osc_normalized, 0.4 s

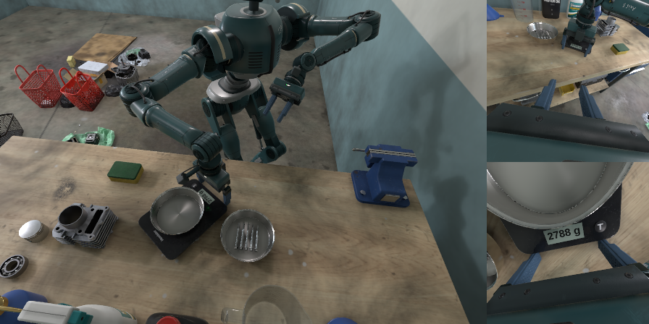R 421 -468 18, 1 2 -100, -99 -15 -1, 110. L 367 -179 149, 22 -81 -54, -96 -27 1, 45. Camera 777 -659 664, -47 41 -78, 62 78 4

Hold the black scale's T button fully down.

[-0.038, -0.392, 0.001, -0.005, -0.009, 0.305, -0.99, 0.000, 0.000, 0.000, 0.000, 0.000, 0.000, 0.18]
